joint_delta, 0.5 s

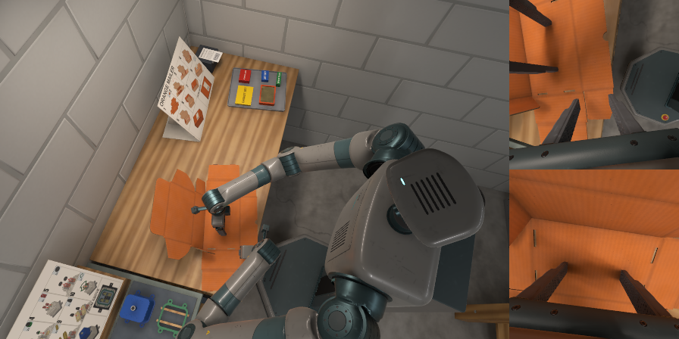R joints 36 6 -61 79 36 -98 32, 515 3 16, -8 -4 -100, 42 -91 0, 110. L joints 51 30 -110 127 23 -85 44, 353 90 53, 26 -6 -96, -88 -43 -21, 60. Torso joints 926. Base. Camera 287 305 1329, 14 -40 -90, -91 -41 4

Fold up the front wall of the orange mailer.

R518470503412529483474501 L489372511387583420493500 B500500500
